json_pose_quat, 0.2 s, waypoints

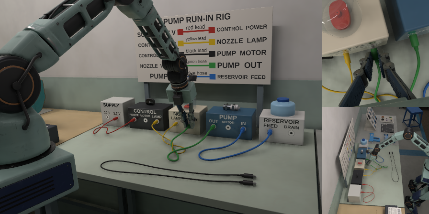R 708 86 61, 38 11 -92, 28 -96 0, 15. Base. Camera -161 -600 416, 70 67 -25, 68 -73 -6
{"arm": {"position": [0.708, 0.086, 0.061], "rotation": [0.027, -0.970, -0.139, -0.198], "gripper": 0.015}, "base": [0.000, 0.000, 0.000]}

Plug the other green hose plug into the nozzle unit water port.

{"arm": {"position": [0.725, 0.090, 0.063], "rotation": [0.027, -0.967, -0.139, -0.211], "gripper": 0.008}}
